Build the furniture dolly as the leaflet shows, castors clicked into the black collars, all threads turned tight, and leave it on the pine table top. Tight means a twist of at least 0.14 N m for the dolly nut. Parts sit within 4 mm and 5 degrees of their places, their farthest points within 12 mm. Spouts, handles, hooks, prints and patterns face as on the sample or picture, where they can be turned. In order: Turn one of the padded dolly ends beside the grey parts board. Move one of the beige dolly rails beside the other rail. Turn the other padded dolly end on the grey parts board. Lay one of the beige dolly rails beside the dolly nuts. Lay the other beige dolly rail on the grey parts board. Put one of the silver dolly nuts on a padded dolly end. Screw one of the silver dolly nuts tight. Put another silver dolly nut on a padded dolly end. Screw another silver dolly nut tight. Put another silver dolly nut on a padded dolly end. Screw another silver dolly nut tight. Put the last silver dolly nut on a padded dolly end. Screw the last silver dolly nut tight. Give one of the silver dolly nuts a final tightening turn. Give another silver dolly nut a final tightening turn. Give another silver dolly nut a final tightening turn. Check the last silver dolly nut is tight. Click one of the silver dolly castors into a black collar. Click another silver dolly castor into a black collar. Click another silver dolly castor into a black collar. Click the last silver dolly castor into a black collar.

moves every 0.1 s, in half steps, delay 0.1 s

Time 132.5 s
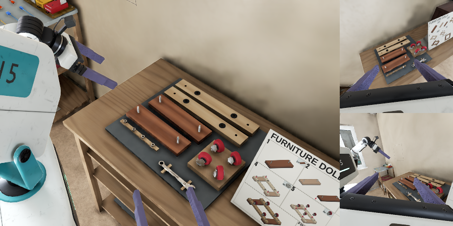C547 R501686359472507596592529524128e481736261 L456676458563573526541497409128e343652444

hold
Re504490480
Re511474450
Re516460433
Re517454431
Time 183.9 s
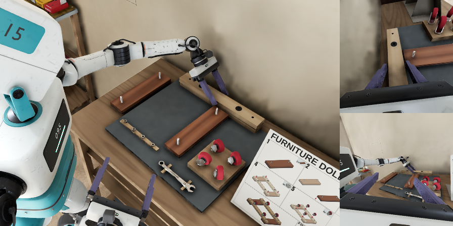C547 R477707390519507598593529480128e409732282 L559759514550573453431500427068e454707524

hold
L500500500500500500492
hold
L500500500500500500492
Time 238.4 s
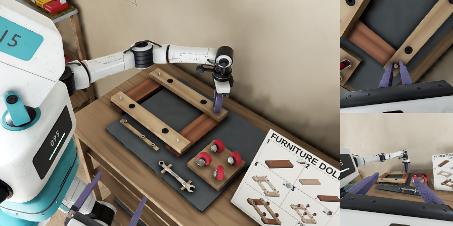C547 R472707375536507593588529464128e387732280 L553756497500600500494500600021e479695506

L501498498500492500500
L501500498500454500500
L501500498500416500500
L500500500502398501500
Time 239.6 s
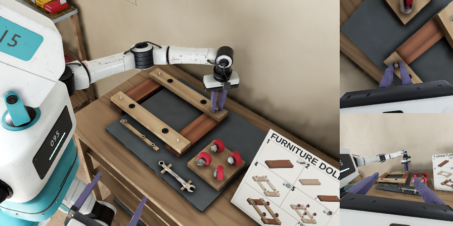C547 R472707375536507593588529464128e387732280 L553756496500600500405500468021e479696506

L500500500500394500500
L500500500501394498500
L500500500501394498500
L500500500500394500500
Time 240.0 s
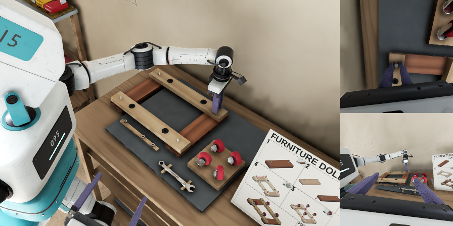C547 R472707375536507593588529464128e387732280 L553756496500600500457500410021e479696506

L500500500500392500500
L500500500500392500500
L500500500500394500500
L500500500500394500500
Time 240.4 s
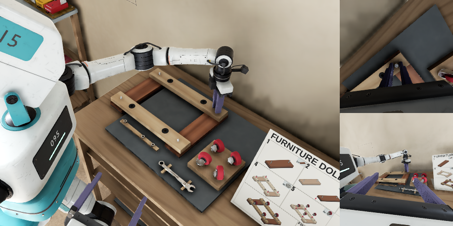C547 R472707375536507593588529464128e387732280 L553756496500600500536500407021e479697506

L500500500500394500500
L500500500500394500500
L500500500500392500500
L500500500500392500500
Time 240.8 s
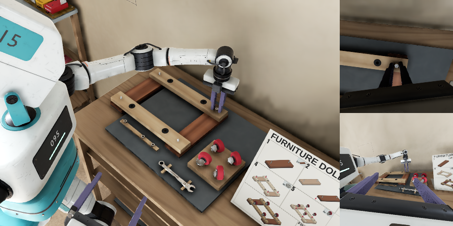C547 R472707375536507593588529464128e387732280 L553756496500600500592500461021e479698506

L500500500500394500500
L500500500500394500500
L500500500500400500500
L500500500500438500500
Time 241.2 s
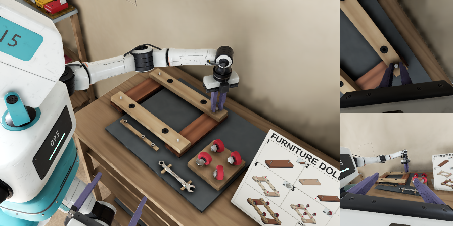C547 R472707375536507593588529464128e387732280 L553756496500600500592500539021e479699506

L500500500500478500500
hold
L500500500500500500495
hold
hold
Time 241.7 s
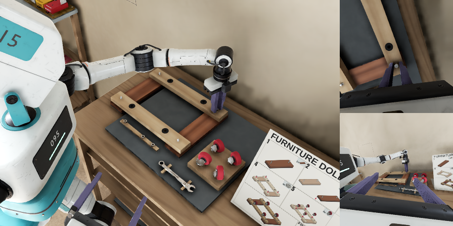C547 R472707375536507593588529464128e387732280 L553756496500600500583500555021e479699505

hold
L500500500500500500495
hold
L500500500500500500496
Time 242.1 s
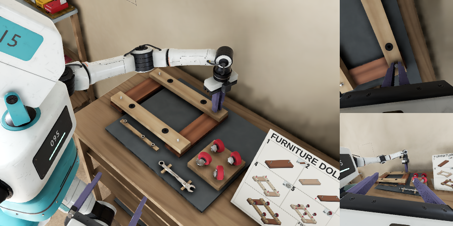C547 R472707375536507593588529464128e387732280 L553756496500600500583500555012e479699505

hold
hold
hold
L500500500500546500500
L500500500500590500500
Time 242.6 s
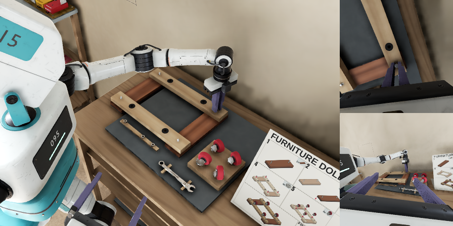C547 R472707375536507593588529464128e387732280 L553756496500600500586500552012e479699505

L500500500500606500500
L500500500502606501500
L500500500502606501500
L500500500500606500500
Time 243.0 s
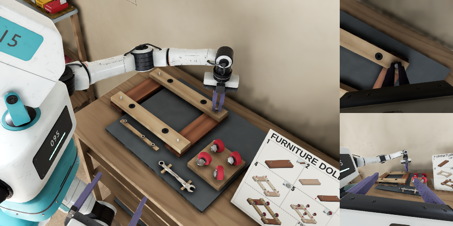C547 R472707375536507593588530464128e387732280 L553756496500600500597500475012e479698505

L500500500500608500500
L497500501500608500500
L497500501500606500500
L497500501500606500500
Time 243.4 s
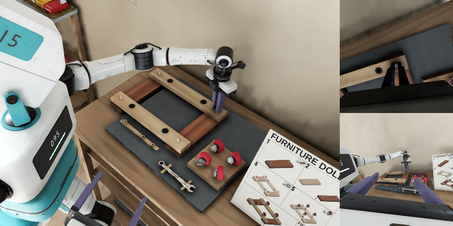C547 R472707375536507593588530464128e387732280 L553756496500600500549500413012e479697506

L497500501500608500500
L497500501502608501500
L497500501502606501500
L497500501499606502500
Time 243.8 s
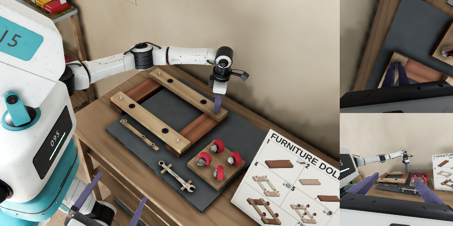C547 R472707375536507593588530464128e387732280 L553756496500600500471500404012e478697506

L499500502499606502500
L499500502502608501500
L499500502502608501500
L499500502500606500500
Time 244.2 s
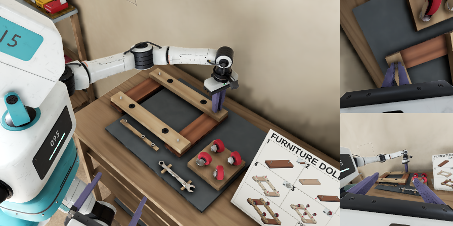C547 R472707375536507593588530464128e387732280 L553756496500600500411500455012e479696506

L499500502500606500500
L499500502500606500500
L499500502500606500500
L499500502500608500500
